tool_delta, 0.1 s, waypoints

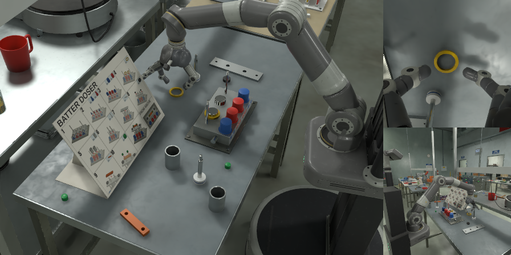R -25 1152 1452, 0 100 -1, -91 1 41, 57, tips 0 -41 166, 30 124 157, 0 39 168, -30 123 158. Base. Camera 2017, 2 69 72, 100 -3 0

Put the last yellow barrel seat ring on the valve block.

R501499521500500500499t500500500i500500501m500500500r500502498 B500500500
